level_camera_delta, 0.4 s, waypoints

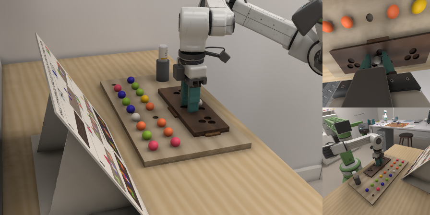R 84 489 1020, 0 100 0, -33 0 94, 35. Camera 532, 1 44 90, 100 -1 0

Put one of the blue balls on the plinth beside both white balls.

R476471498500507500500
